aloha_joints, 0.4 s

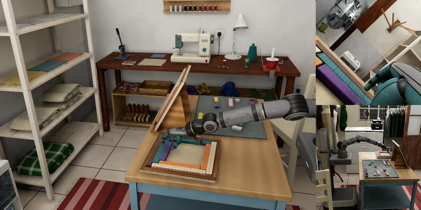R joints -37 72 -46 55 40 8 9, 736 144 45, 42 -2 -91, 91 -7 42, 16, tips 13 19 104, 13 60 105, 5 36 61. Torso joints 469. Base. Camera 539 1178 702, 21 -89 -40, -98 -21 -3
[-0.640, 1.255, -0.810, 0.961, 0.700, 0.147, 0.150, 0.20, 0.013, 0.019, 0.104, 0.013, 0.060, 0.105, 0.005, 0.036, 0.061, 0.469, 0.000, 0.000, 0.000]

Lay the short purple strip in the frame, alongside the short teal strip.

[-0.550, 0.899, -0.566, 1.370, 0.552, 0.018, -0.094, 0.21, 0.013, 0.019, 0.104, 0.013, 0.060, 0.105, 0.005, 0.036, 0.061, 0.469, 0.000, 0.000, 0.000]
